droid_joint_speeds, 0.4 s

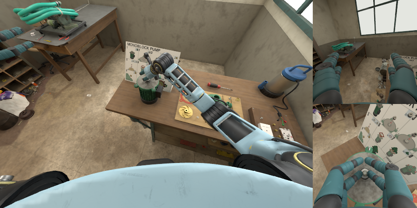R joints 46 9 -43 84 -150 71 -79, 621 18 228, 55 37 -75, 56 -83 0, 1, tips 19 -10 129, 19 7 128, -19 12 130, -19 -13 130. L joints -7 48 47 137 -128 60 -83, 477 426 528, 100 4 -7, 3 -99 -14, 112, tips 19 66 131, 19 -66 131, -19 -66 131, -19 66 131. Torso joints 768. Base. Camera 122 -3 674, 53 -4 -84, -8 -100 0

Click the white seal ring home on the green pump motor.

[-0.02, 0.01, -0.02, -0.01, -0.01, -0.04, 0.00, 0.92, 0.000, 0.004, 0.000, 0.000, -0.009, -0.003, 0.000, -0.008, 0.000, 0.000, 0.006, -0.001, 0.00, 0.00, 0.00, 0.00, 0.00, 0.00, 0.00, 0.00, 0.000, 0.000, 0.000, 0.000, 0.000, 0.000, 0.000, 0.000, 0.000, 0.000, 0.000, 0.000, 0.000, 0.000, 0.000, 0.000]
